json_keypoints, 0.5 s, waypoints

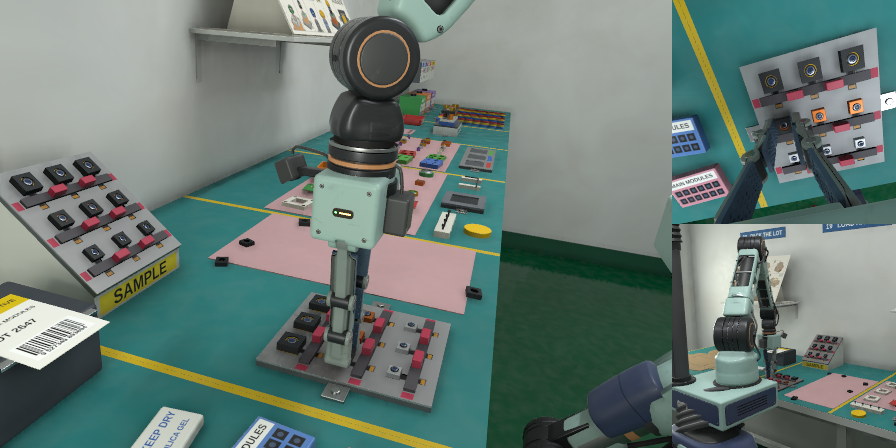R 451 258 33, 0 1 -100, 1 -100 -1, 20. Base. Camera 330 708 330, 28 -90 -34, -94 -32 8
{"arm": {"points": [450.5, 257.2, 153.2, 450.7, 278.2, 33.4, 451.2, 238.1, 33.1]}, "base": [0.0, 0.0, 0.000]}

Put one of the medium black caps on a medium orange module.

{"arm": {"points": [450.4, 257.1, 149.7, 450.7, 285.8, 29.9, 451.3, 230.4, 29.4]}, "base": [-0.1, 0.0, 0.000]}
